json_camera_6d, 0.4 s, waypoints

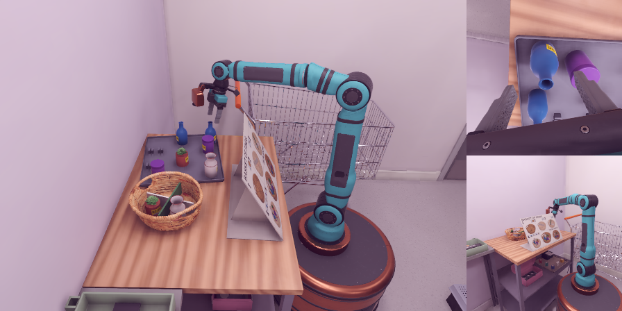R -93 -184 1463, -22 84 49, 42 54 -73, 78. Base. Camera 1692, 3 -82 -58
{"arm": {"position": [-0.093, -0.184, 1.463], "rotation": [0.881, -0.040, 0.471, 0.417, 0.537, -0.734], "gripper": 0.078}, "base": [0.000, 0.000, 0.000]}

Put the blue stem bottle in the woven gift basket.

{"arm": {"position": [-0.101, -0.150, 1.482], "rotation": [0.882, -0.044, 0.469, 0.417, 0.536, -0.734], "gripper": 0.078}, "base": [0.000, 0.000, 0.000]}
